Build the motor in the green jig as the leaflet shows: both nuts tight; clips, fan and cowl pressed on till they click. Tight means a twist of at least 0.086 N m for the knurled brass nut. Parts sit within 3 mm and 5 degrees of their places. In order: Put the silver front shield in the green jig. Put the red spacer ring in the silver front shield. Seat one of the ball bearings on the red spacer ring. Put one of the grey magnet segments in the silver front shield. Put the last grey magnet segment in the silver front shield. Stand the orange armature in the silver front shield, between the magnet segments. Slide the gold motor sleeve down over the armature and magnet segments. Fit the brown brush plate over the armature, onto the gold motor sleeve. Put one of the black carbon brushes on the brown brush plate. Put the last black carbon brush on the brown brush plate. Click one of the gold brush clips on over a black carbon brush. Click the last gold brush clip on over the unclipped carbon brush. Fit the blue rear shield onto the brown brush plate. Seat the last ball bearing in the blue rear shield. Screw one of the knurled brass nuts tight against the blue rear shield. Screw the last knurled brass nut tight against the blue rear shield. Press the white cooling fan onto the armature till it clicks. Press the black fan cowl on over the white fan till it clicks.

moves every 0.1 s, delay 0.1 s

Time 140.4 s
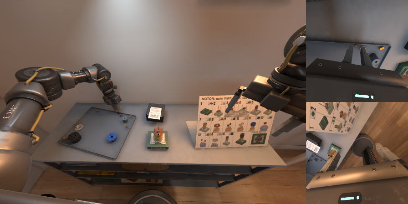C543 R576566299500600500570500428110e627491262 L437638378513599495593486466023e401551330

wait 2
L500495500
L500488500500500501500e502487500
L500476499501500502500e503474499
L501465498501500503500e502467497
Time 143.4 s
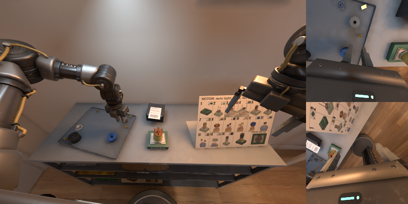C543 R576566299500600500570500428110e627491262 L455627341500600501596500473026e401530326

L514531471499498500500
L511525478
L507519486
L504512493
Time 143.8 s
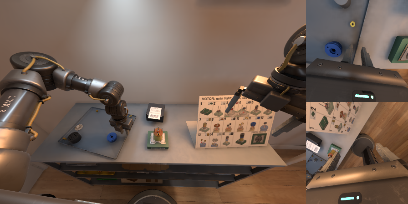C543 R576566299500600500570500428110e627491262 L460638331500600500597500475026e406540330

L501506497
L500502499
hold
hold
L500504501
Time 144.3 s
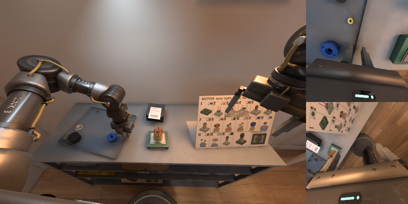C543 R576566299500600500570500428110e627491262 L461641329500600500597500475026e408542331

L499509501
L499511501
L499510500
L500508500
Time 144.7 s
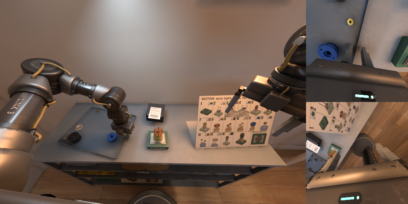C543 R576566299500600500570500428110e627491262 L461644330500600500597500475026e408545332

L500505500
L500503500
hold
L500500500
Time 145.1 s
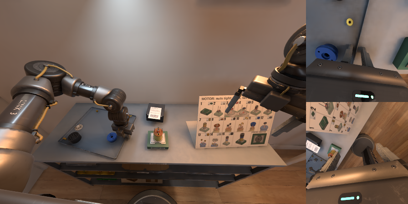C543 R576566299500600500570500428110e627491262 L461647330500600500597500475026e408547332

L500499500500499500474
hold
L500500500500500500500
hold
hold
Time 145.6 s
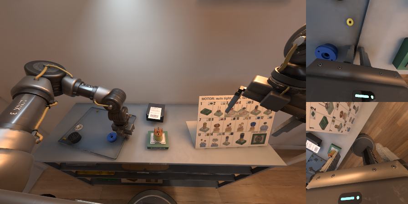C543 R576566299500600500570500428110e627491262 L461646330500600500597500475011e408547332

hold
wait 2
L502500501
L505500503500498500500
L509500506500497500500e510496503
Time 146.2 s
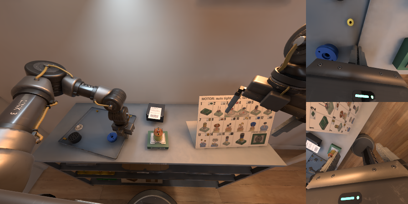C543 R576566299500600500570500428110e627491262 L461646330500600500597500476003e408547332

L512500509500496500500e513498503
L515500511500495500500e515499504
L516500513500494500500
L518500515500493500500
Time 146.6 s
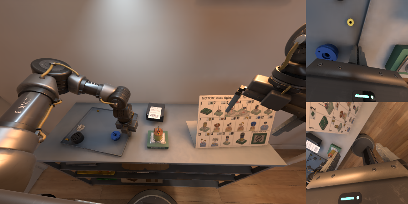C543 R576566299500600500570500428110e627491262 L466646334500600500598500482003e413546333

L517500514500493500500
L517500514501494500500
L516500514501494500500
L514500513501494500500
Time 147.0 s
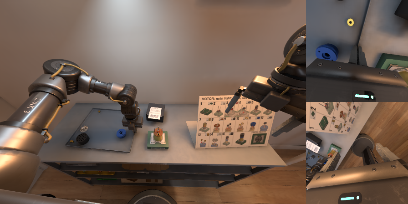C543 R576566299500600500570500428110e627491262 L472646339500600499600500490003e420547335

L512500511501495500500
L509500508501496499500
L506500506
L503500503501499500500
